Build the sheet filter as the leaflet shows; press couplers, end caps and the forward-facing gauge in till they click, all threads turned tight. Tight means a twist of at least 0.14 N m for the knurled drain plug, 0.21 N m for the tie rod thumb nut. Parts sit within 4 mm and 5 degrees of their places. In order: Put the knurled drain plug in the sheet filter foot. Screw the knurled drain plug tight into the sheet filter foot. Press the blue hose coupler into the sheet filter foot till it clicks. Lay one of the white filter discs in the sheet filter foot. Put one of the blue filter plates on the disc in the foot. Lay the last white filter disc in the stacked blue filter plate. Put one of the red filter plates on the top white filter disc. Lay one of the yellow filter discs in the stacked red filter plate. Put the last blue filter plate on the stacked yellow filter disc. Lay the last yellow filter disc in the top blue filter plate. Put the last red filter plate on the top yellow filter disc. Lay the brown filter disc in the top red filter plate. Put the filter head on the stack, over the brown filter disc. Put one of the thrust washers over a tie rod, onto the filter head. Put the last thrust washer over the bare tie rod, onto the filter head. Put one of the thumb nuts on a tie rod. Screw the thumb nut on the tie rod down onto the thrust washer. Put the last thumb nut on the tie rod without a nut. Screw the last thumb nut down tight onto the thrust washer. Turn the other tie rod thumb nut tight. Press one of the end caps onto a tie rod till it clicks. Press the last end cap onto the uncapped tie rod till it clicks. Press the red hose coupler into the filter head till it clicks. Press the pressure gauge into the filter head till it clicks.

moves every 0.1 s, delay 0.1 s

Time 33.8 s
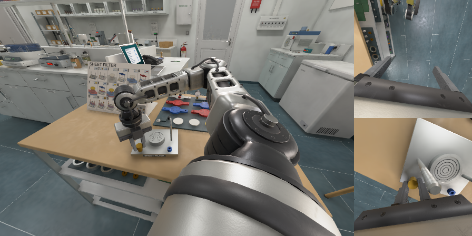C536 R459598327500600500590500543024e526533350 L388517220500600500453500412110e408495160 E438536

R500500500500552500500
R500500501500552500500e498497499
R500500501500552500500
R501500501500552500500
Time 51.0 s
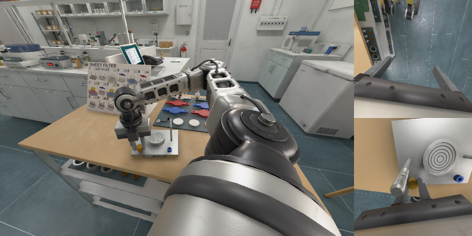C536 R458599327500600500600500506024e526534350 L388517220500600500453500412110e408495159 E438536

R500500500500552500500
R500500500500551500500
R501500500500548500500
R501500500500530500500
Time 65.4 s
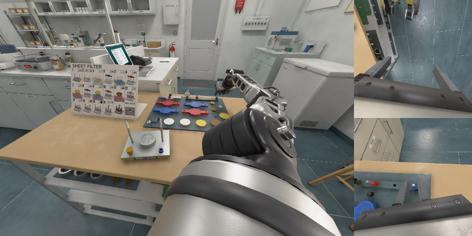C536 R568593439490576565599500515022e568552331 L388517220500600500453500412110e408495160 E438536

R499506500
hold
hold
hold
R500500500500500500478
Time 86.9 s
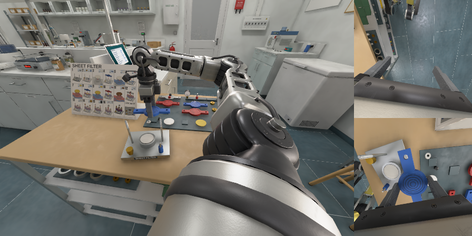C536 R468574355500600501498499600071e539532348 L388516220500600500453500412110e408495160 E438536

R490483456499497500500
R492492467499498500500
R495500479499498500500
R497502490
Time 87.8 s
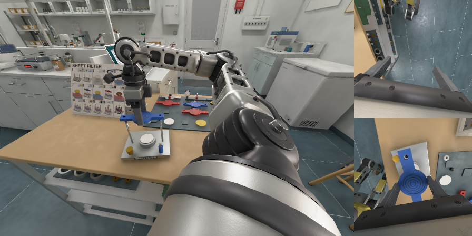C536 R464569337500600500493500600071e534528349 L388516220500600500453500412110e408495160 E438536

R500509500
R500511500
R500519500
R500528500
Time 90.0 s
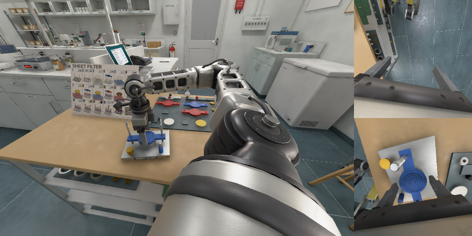C536 R464592338501600500493500600081e535534349 L388517220500600500453500412110e408495160 E438536

R512458520500498500500
R518466532
R520479537500499500500
R519490534500498500500
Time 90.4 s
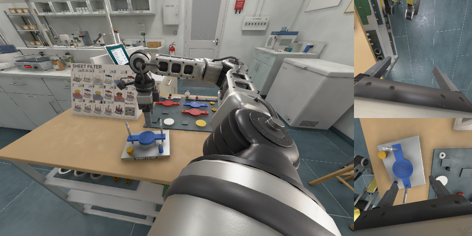C536 R470576348500600500491500600081e540533348 L388517220500600500453500412110e408495160 E438536

R517498529
R515502525
R515508528501499500500
R519516535
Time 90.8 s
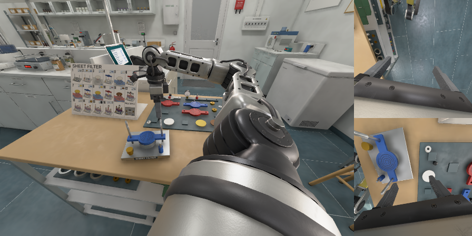C536 R477575360500600500488500599081e546535346 L388517220500600500453500412110e408495160 E438536

R520527536500498500500
R517538530
R511538519501498500500
R505530509
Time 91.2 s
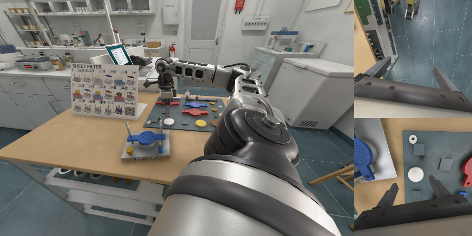C536 R485588374500600499486501599081e550537344 L388517220500600500453500412110e408495160 E438536

R501519502
R500508500
R500501500500500500500
hold
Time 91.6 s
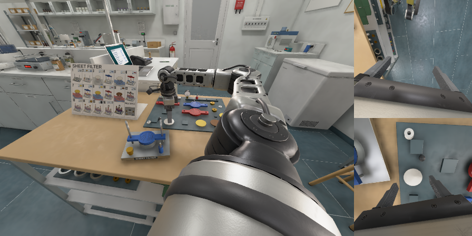C536 R486595375500600500485500599081e551538344 L388517220500600500453500412110e408495160 E438536

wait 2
R499505500500500500489
R499511500
R500514500
R500514500
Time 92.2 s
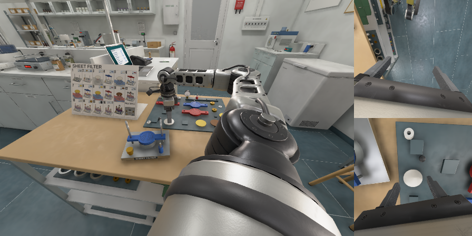C536 R486597375500600500485500599070e550538344 L388517220500600500453500412110e408495160 E438536

R500512500
R500510500
hold
hold
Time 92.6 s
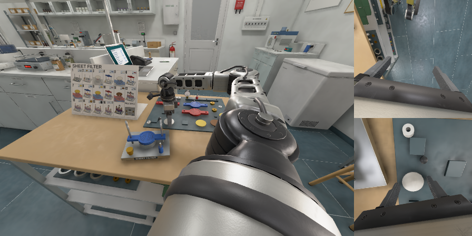C536 R486602375500600500485500599070e550538344 L388517220500600500453500412110e408495160 E438536

hold
R500500500500500500460
R500500500500500500460
R500500500500500500460
R500500500500500500490
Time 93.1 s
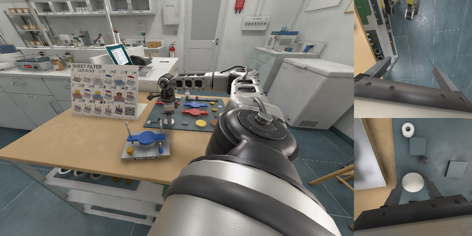C536 R486602375500600500485500599054e550538344 L388517220500600500453500412110e408495160 E438536

R499497498500500500490
R498491496500501500490
R493486487
R485483474500502500500
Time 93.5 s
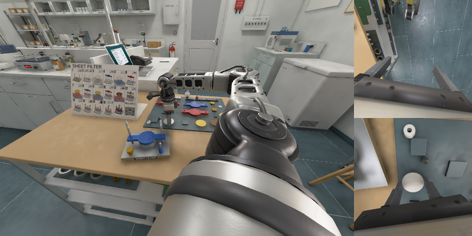C536 R485601374500600500486500599054e550538344 L388517220500600500453500412110e408495160 E438536

R481482466
R480484464500502500500
R483488469
R487492478499501500500
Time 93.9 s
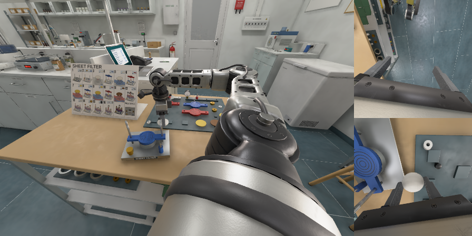C536 R478593362500600501488499599054e548537345 L388517220500600500453500412110e408495160 E438536

R489493480499501500500
R486491475499502500500
R482490469500502500500
R479492464500502500500
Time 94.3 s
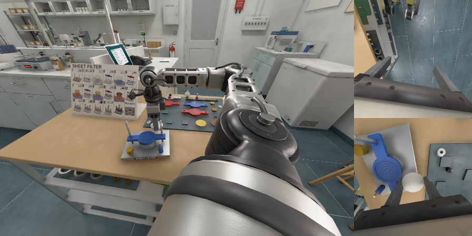C536 R472590351500600500490500600054e544536346 L388517220500600500453500412110e408495160 E438536

R482497467e479492504
R488504478500501500500e485496504
R494505489500501500500e493500502
Re497499500
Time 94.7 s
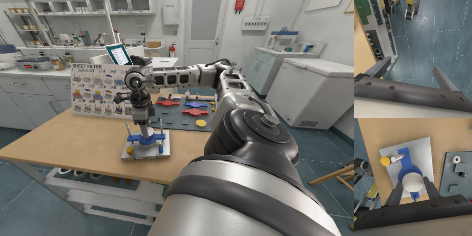C536 R465588339500600501493499600054e536534349 L388517220500600500453500412110e408495160 E438536

R499501499
hold
hold
R501504501
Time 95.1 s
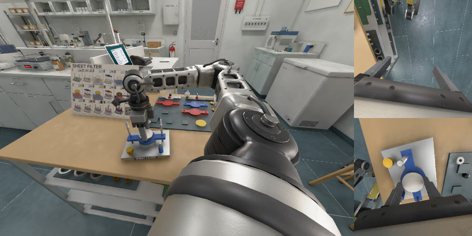C536 R464589337500600500493500600054e535534349 L388517220500600500453500412110e408495160 E438536

R501508501
R500509500
R500507500
R500504500
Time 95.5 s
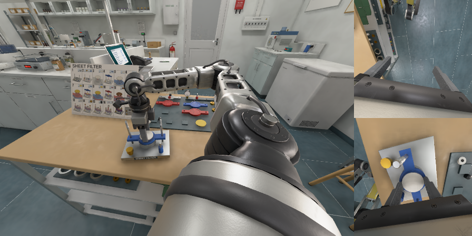C536 R464592337500600500493500600054e535534349 L388517220500600500453500412110e408495160 E438536

hold
hold
R500500500500500500526
hold
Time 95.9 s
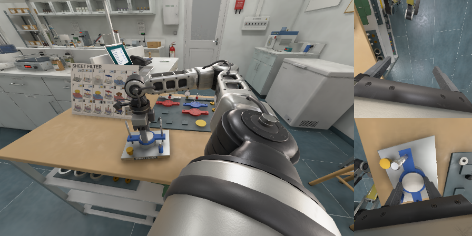C536 R464593337500600500493500600054e535535349 L388517220500600500453500412110e408495160 E438536

hold
hold
R500495500
R500486500500501500500
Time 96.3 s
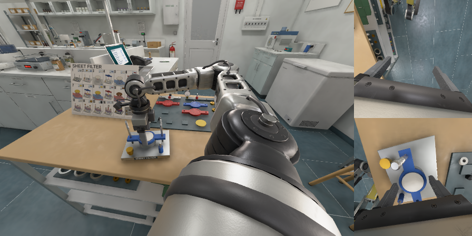C536 R464592337500600500493500600080e535535349 L388517220500600500453500412110e408495160 E438536

R502472502
R506458506500502500500
R513453513500503500500
R521457521500503500500
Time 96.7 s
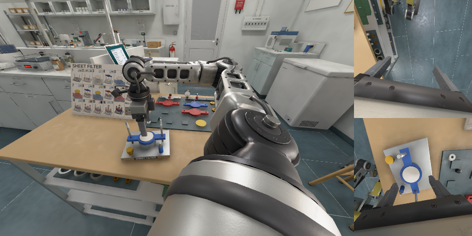C536 R466579339500600500495500600080e536533349 L388517220500600500453500412110e408495160 E438536

R529469529500503500500
R535483535500503499500
R539497539500503499500
R540507539500503500500
